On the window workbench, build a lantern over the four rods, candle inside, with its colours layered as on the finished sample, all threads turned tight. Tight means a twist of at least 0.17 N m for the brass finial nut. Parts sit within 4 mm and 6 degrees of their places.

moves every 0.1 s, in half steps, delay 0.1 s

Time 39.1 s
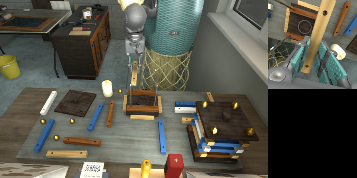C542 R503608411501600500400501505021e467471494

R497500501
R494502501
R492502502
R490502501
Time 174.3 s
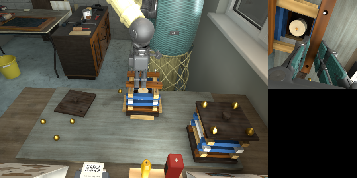C542 R508613392501600500495500400021e447496475

R500534500
R500536500
R500526500499500502510
R502512501499500502508
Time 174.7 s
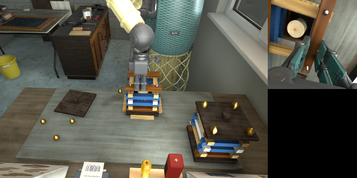C542 R508619392500600500495500400021e447497473

hold
R502500501
hold
R500500500
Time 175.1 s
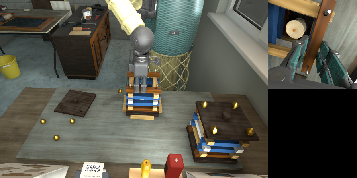C542 R508621392500600500495500400030e448497472

hold
hold
R500472500e487496513
R494446501500500500517e482488529
R467436508500498500500
